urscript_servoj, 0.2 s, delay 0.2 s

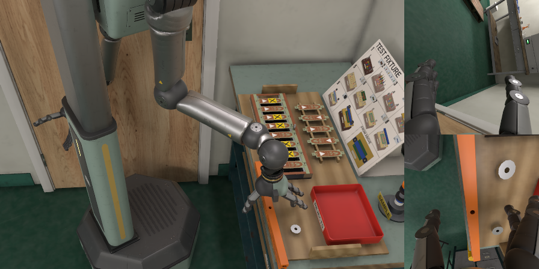R joints 0 -11 64 102 26 -87 -64, 223 -542 820, 9 -5 -99, 89 -44 10, 126, tips 0 -73 146, 23 101 131, 0 72 147, -23 100 132. L joints 5 -6 120 33 58 4 -150, -218 254 655, -87 -17 -47, -50 39 77, 126, tips 0 76 145, 23 -74 147, 0 -74 147, -23 -74 147. Torso joints 903. Base. Camera -353 -1021 1845, 39 58 -71, 85 -53 3
servoj([-0.0040, -0.1915, 1.1250, 1.7859, 0.4508, -1.5204, -1.1256]) # right
rq_move(0) # right
set_thumb([0.000, -0.073, 0.146]) # right
set_index([0.023, 0.101, 0.131]) # right
set_middle([0.000, 0.072, 0.147]) # right
set_ring([-0.023, 0.100, 0.132]) # right
servoj([0.0952, -0.0997, 2.0982, 0.5749, 1.0194, 0.0710, -2.6221]) # left
rq_move(0) # left
set_thumb([0.000, 0.076, 0.145]) # left
set_index([0.023, -0.074, 0.147]) # left
set_middle([0.000, -0.074, 0.147]) # left
set_ring([-0.023, -0.074, 0.147]) # left
set_torso([0.903])
set_base([0.000, 0.000, 0.0000])

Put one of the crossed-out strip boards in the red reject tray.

servoj([-0.1009, -0.1186, 0.9796, 1.8449, 0.5294, -1.6443, -0.9692]) # right
rq_move(26) # right
set_thumb([0.000, -0.066, 0.145]) # right
set_index([0.023, 0.103, 0.129]) # right
set_middle([0.000, 0.062, 0.147]) # right
set_ring([-0.023, 0.103, 0.129]) # right
set_base([0.000, 0.000, 0.0004])
